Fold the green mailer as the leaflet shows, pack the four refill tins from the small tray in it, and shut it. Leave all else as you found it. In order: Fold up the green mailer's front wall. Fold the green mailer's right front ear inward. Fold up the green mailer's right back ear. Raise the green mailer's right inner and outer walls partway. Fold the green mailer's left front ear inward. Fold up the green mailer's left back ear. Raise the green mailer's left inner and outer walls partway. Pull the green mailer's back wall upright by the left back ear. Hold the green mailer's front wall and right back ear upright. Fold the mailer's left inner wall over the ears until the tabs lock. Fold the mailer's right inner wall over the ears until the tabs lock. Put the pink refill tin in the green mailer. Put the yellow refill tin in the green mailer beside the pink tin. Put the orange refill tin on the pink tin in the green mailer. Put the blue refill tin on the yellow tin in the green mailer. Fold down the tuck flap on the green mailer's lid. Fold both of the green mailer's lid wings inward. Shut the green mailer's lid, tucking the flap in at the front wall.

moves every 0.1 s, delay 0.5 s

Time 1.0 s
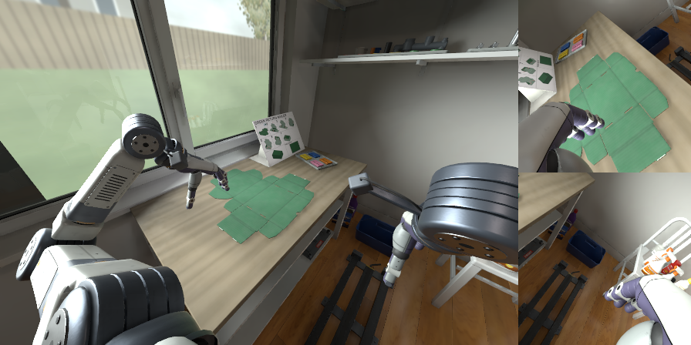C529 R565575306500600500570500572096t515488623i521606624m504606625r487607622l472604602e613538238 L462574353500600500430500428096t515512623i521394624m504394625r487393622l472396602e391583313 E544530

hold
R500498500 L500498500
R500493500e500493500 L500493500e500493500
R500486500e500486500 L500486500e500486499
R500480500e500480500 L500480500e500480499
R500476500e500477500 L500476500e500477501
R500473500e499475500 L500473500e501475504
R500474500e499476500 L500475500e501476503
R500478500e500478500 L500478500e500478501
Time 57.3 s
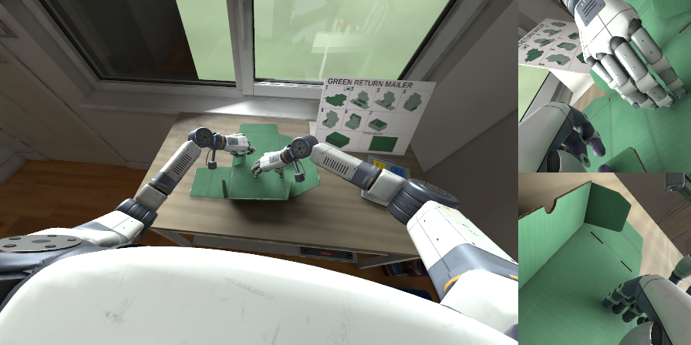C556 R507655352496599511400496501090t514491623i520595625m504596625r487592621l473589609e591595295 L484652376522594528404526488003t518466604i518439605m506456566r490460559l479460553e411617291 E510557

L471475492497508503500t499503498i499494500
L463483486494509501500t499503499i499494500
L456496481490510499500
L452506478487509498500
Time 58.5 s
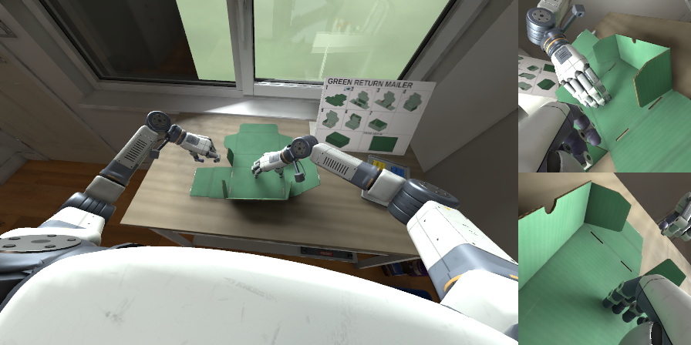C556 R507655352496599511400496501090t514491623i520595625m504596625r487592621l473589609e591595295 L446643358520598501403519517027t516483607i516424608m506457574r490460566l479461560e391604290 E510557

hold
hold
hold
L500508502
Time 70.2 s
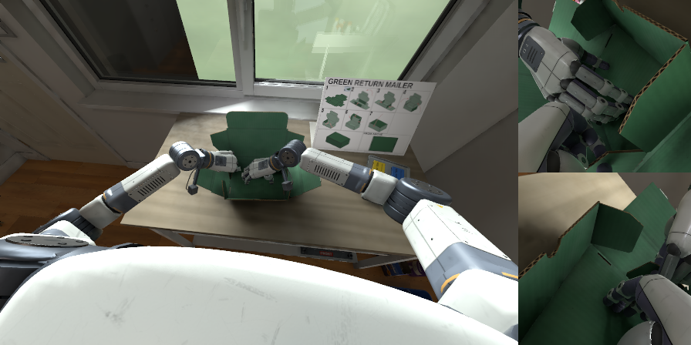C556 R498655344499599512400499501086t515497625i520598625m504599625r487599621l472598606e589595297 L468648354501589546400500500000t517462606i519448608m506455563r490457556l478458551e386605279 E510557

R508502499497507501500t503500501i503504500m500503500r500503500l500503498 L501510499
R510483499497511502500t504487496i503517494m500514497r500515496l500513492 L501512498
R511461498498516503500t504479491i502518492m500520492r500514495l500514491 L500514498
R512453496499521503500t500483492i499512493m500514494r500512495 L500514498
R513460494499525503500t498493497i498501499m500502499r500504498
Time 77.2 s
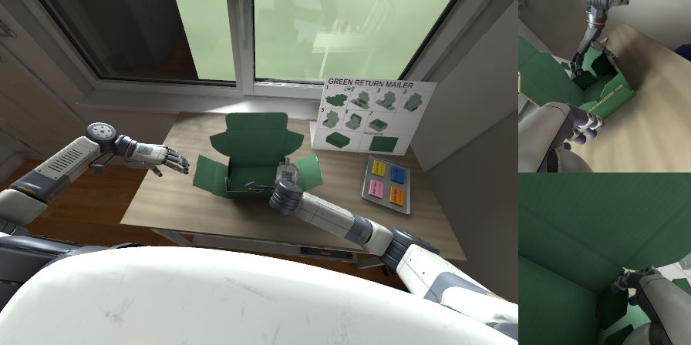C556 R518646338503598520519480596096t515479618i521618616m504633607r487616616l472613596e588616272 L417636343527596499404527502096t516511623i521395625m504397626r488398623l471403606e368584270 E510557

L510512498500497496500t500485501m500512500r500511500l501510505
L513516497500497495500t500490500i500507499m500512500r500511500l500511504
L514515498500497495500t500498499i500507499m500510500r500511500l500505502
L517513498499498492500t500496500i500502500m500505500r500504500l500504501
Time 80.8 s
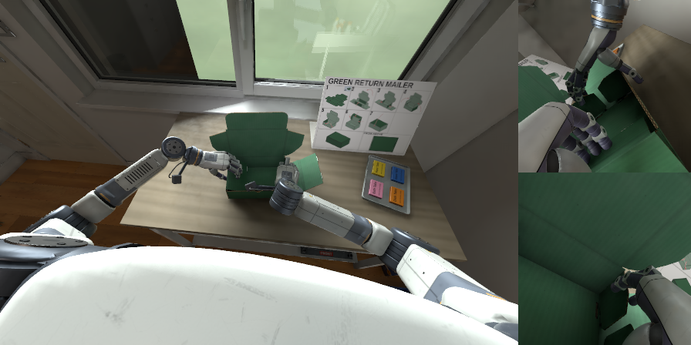C556 R518646339504598520519480596096t515479618i521618616m504634607r487616616l472613596e588616272 L471643342530595501405530497036t515476624i521427625m504424625r487428622l472426610e384602281 E510557

L499507502500500505500t501496500i500503500
L498505501t501495499i500504500m500502500
L498502501t500493499i500505500m500503500r500502499l500502500
L497500501499500499500t500493498i500506499m500503499
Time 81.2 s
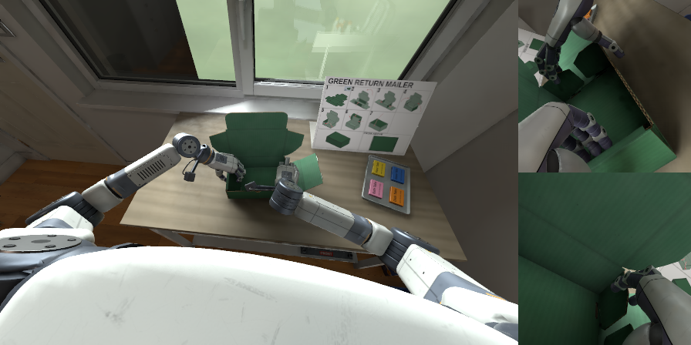C556 R518646338504598520519480596096t515479618i521618616m504634607r487616616l472613596e588616272 L471648342503600500400503496032t515474623i521428625m504426625r487428622l472428610e387600288 E510557

L497499501499500498500t500492498i500507498m500504499l500502500
L496498502500500497500t501492498i500508498m500505499l500502500
L496497501500500497500t501492498i500509498r500501500
L496497501500500497500t501492498i500510498m500505499
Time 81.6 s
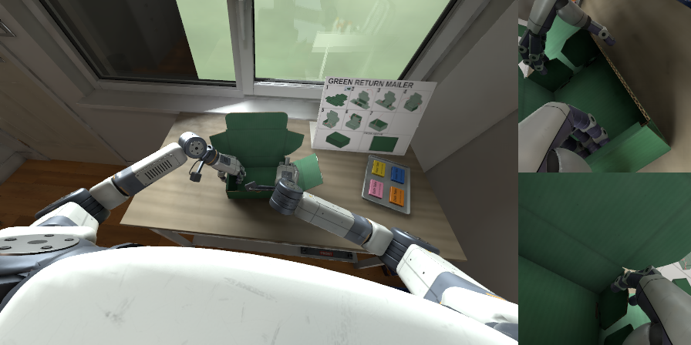C556 R518646338504598520519480596096t515479618i521618616m504634607r487616616l472613596e588616272 L470651342495600500400495496027t516471623i521430625m504428625r488430622l472430610e389601290 E510557

L497496501t501491498i500511498m500506499r500502500
L498496501t501490497i500512497m500507498r500503499l500501500
Lt501489497i499513497m501508498
Lt501487496i499514496r500503499l500502500
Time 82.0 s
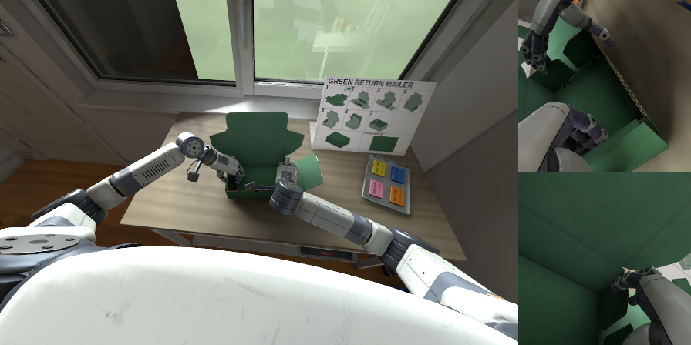C556 R518646338503598520519480596096t515479618i521618616m504634607r487616616l472613596e588616272 L469650342498600500400498496023t515468623i521431625m504430625r487431621l472432610e387600289 E510557

Lt501486495i499514496m500508497
Lt502485495i500515496m500509497
Lt502484494l501502499
Lt502483494i500516496r501503500
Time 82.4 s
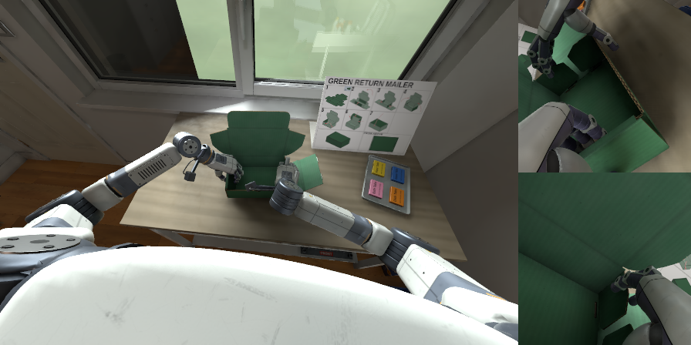C556 R518646338503598520519480596096t515479618i521618616m504634607r487616616l472613596e588616272 L469649342500600500400500496021t515466623i521431625m504430625r487431621l472433610e386600288 E510557

Lt502482493m500508497l500502500
Lt502481493i499515495m500508497r500502500l500501500
Lt502480493i499515495r500503500l500501500
L500500501t502479492i499515495m501507498l500502500
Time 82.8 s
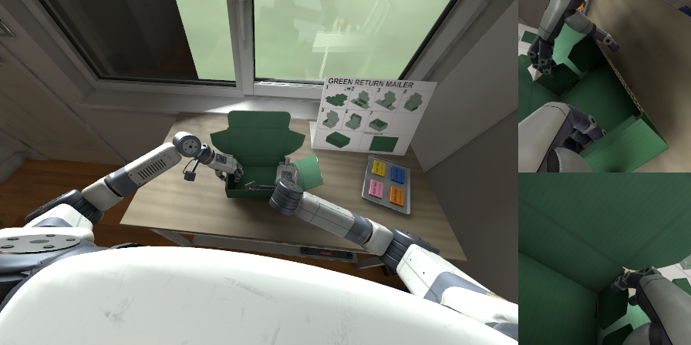C556 R518646338503598520519480596096t515479618i521618616m504634607r487616616l472613596e588616272 L469649342500600500400500496020t515466623i521432625m504431625r487431621l472435610e386600288 E510557

Lt503479491i500515495m501507498
Lt503478491i500515495m500507498r500502500
Lt502480491i500514495r500503499l501502500
Lt502479491m500505499
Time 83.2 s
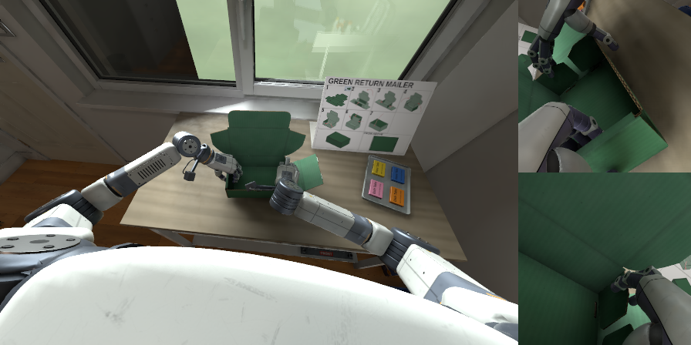C556 R519646338503598520519480596096t515479618i521618616m504634607r487616616l472613596e588616272 L468648342500600500400500496014t515464622i521436625m504435624r488434621l472437609e386599288 E510557

Lt502478490i499515494m500506498r500502500
Lt502477490l500502500
Li498516494m500507497
Lr500502500
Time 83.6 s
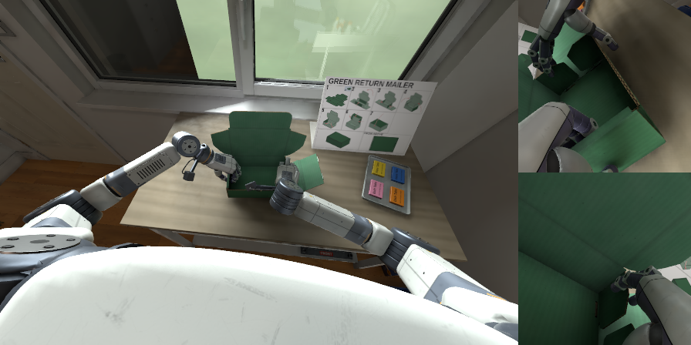C556 R519646338504598520519480596096t515479618i521618616m503634607r487616616l472613596e589616272 L468648342500600500400500496005t516460621i521441624m505440623r488437621l472438609e386599288 E510557

L502502502500500501500
L503507502500500504500
L503511502500500507500t503476489r500503499l501502499
Rt500501500 L504513502499500509500
Rt500502501r500504497l499504496 L504512502499500509500
Rt500503501i500499501 L503514502500500510500
Rt500504501i500498501m499486508 L503515502500500509500t504473487i500513495m501504499
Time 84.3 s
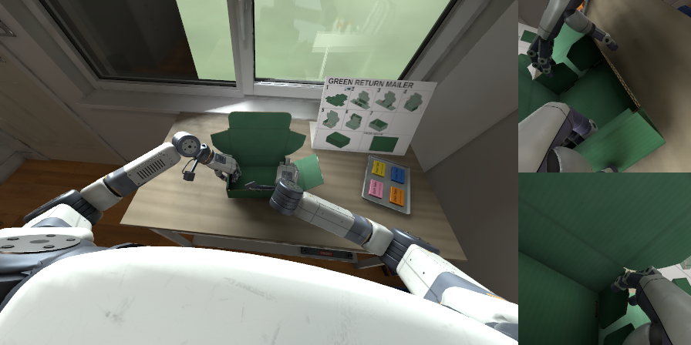C556 R519646338504598520519480596096t515479618i521618616m503634607r487616616l472613596e589616272 L468649342499600500400499496004t515460622i520442624m504441624r488440621l472440609e386599288 E510557

Rt500504501i500498501 L502514502499500506500
Rt500499500i501500500m499487508r500497503l500499501
Rt500497499i500501499
Rr500497502
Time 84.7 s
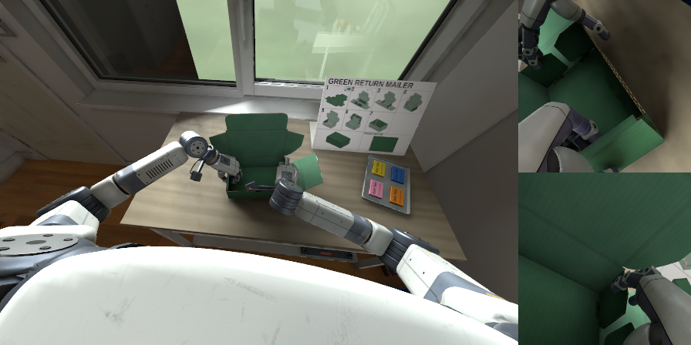C556 R519646339504598520519480596096t515480618i521618616m505634607r487617615l472614595e588616273 L468652343488599500401488497004t515461623i520443624m504442623r488442620l473442609e389601292 E510557

Rt500499500r500503498l500504496 L500510501499500500500
Rt500501501 L500506501499500497500
Rt500503501i500499501m499486508r500503498 L499503501499500494500t502479491i500508497m500502499
Rt500504501 L500503501499500495500t501494498i500503499m500501499
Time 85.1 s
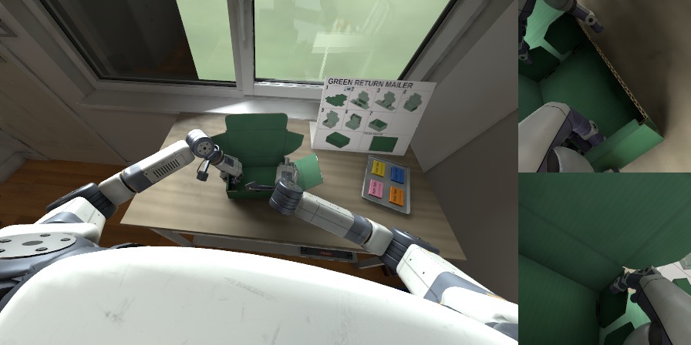C556 R518646339503598520519480596096t515483619i521616617m505634607r487620614l472614595e588616273 L469652343480598500402480497004t516463623i520444623m505444622r488443620l473442609e392601295 E510557

Rt500504501i500498501 Lt500502500i500499500m500499500r500499500l500499500
Rt500501500i500499500r500496502l499499501 L501503501t500504500i500497500m500497500r500497500l500496500
Rt500497499i500502499m500487507 L500503501500500500500t500506500i500495500m500495500r500494500l500493500
Rr500497502 Lt500512500i500487501m500490501r500490501l500491501
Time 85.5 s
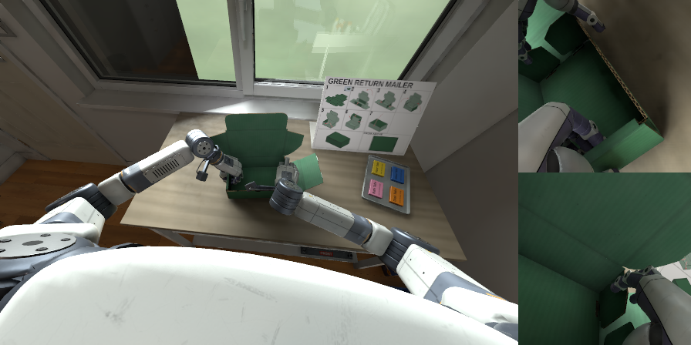C556 R518646339503598520519480596096t515481618i521617616m505634608r487620614l473614595e588616273 L468652343482598500402482497004t516463623i520444623m505443623r488443620l473442609e391601294 E510557

Rr500503498l500504496 Lt500509501i501489502m500492502r500491501l500490501
Rt500501500i500499500 Li501494501m500494502
Rm499487508 L501498501
Rt500503501i500498501 L501488501500500499500
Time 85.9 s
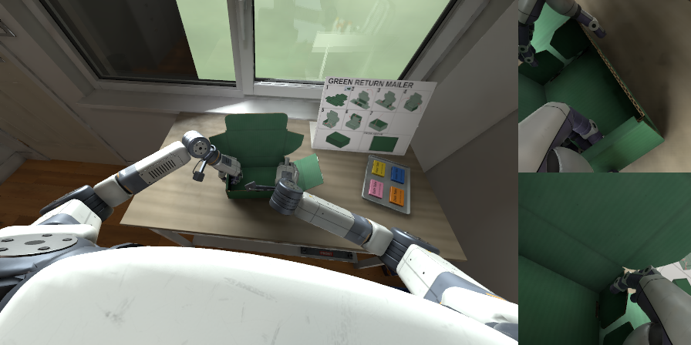C556 R518646338503598520519480596096t515484619i521615617m505634608r487620614l472614595e588616272 L468652342486599499401486497009t516465623i520442624m505441623r488441620l473441609e390601292 E510557

Rt500503502l499503497 L500475502500500498500
Rt500504502i500498501m500486508 L499462502500500497500l499499500
Rt500501500i501500500r500496503l499500500 L498457502500500497500
Rt500496498i500502499m500488507 L492466501499500502500r500499501
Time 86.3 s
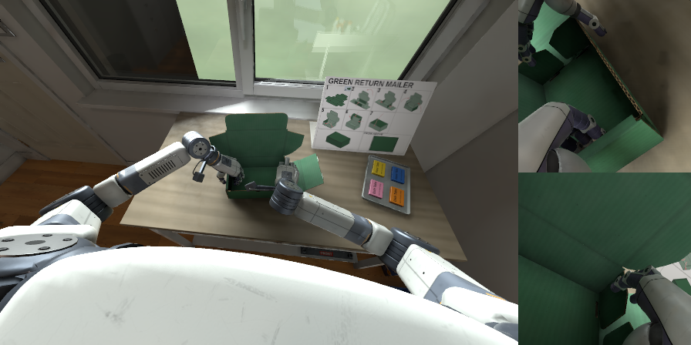C556 R518646338503598520519480596096t515481618i521617616m505634608r487620613l473614595e588616272 L468653342486599500401486497030t515476624i520430625m505432625r488431621l473429610e390601292 E510557

L487481501499500507500
Rt500497499r500503498l499505496 L490497501499500506500
Rt501500500m499487507 L495509502499500503500
Rt500502501i500499501 L498513502
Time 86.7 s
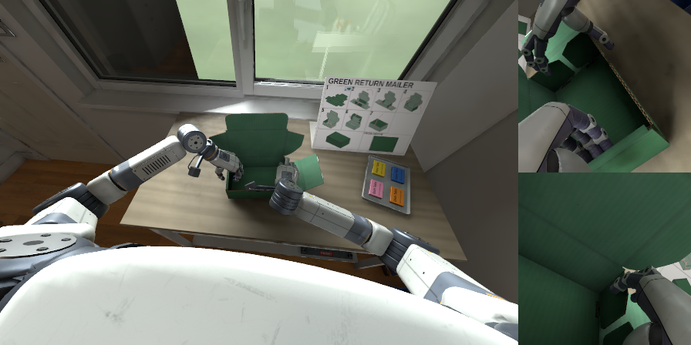C556 R518646338503598520519480596096t515484620i521615617m504634608r487621613l473614595e588616272 L468643342489599500401489497031t515476624i521430625m504431625r488430621l473428610e388598293 E510557

Rt500503501m499487508 L498513501
Rt500504502i500498501m499486508 L497515501i500498501
R501510500t500504502m499486508 L495519501m499498501
Rt500504502i500498501 L493522501i500496502
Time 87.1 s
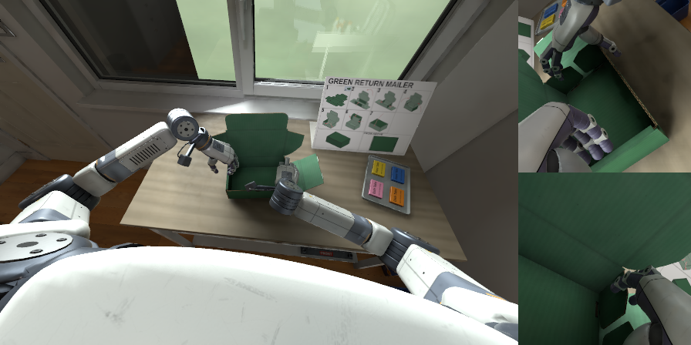C556 R518646338503598520519480596096t515481618i521617616m505634608r487618615l472613596e588616272 L464633342484599500401484497031t515476624i521430625m504431625r488429622l472427610e386593295 E510557

Rm499485508r500496503l501497503 L492524501i501494503m499496502
Rt500497498i500502499m499487507 L491524501i501493503m499494502
Rt500494497i500503498r500497502 Li501491504m499493503
Rr500501499l500502498 Li501490504
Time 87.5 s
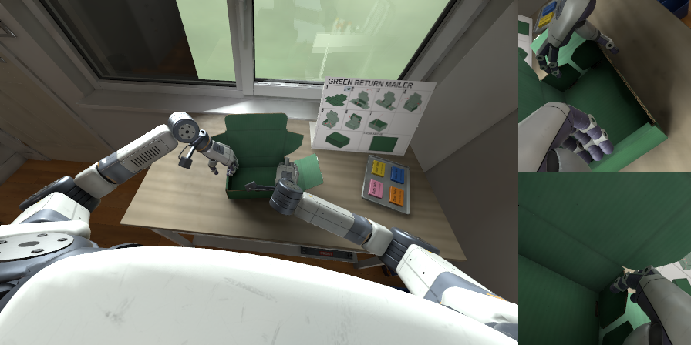C556 R518646339503598520518480596096t515483619i521616617m505634608r487621613l471617593e588616273 L464635343484599500401484497029t515476624i521433624m505432624r488429622l472427610e385594294 E510557

Rt500498499r500504497l500503497 Li501489504m500492503
Rt500501501i500500501m498486508 L492523501i501488504m500492503
Rt500502501i500499501 L494518501i501488504m500491503
Rt500503502i500498501 L496511501499500505500i501487504
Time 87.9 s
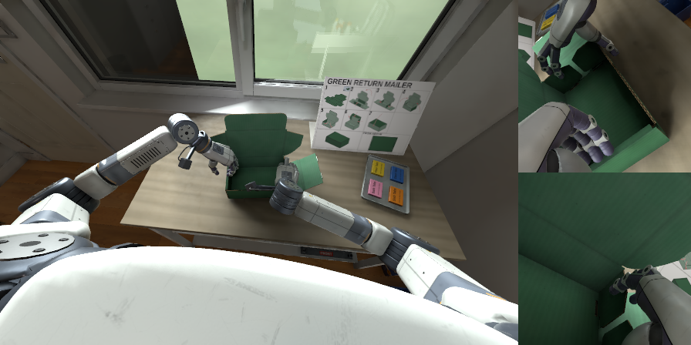C556 R518646339503598520518480596096t515487621i521614618m506634608r487619615l472615594e588616273 L464636343487599500401487496027t515476624i521435623m504434624r488429622l472427610e385594294 E510557

Rt500504502 L498505500
Rt500504502i500498501m499485508 L500498500i500488502
Rt500501500i501500500m500486508r500496503l500497503 L502491500i500488501m500503499
Rt501495497i500503498m500488507 L503485502i500499499m500505498
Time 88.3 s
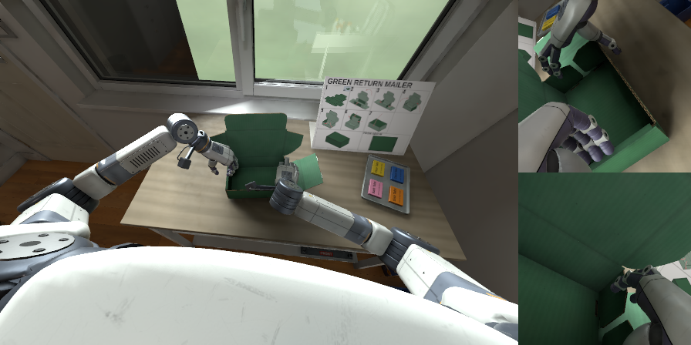C556 R518646339503598520518480596096t515482618i521617616m506634608r487621613l472617593e588616273 L464636344487599500401487496028t515476624i521434624m504432624r488429622l472427610e385594294 E510557

Ri500503498 L501489502i500507498m500505499
Rr500503498l500502498 Li500508498
Rt499500500i500500501 Li500505499m500501500
Rt500502501i500499501m499487507
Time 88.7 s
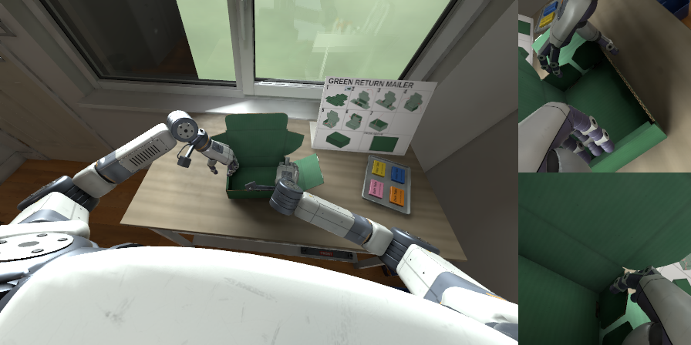C556 R518646338503598520519480596096t515485620i520615618m504634608r487621613l472617592e589616272 L464634342484599499401484496037t515476624i521425628m504424627r488429622l472427610e385593294 E510557

Rt500503502i500498501
Rt500504502i500498501m500487508
Rt500504502i500498501 L501501501
Rt500504502i500498501m500486508 L502500501
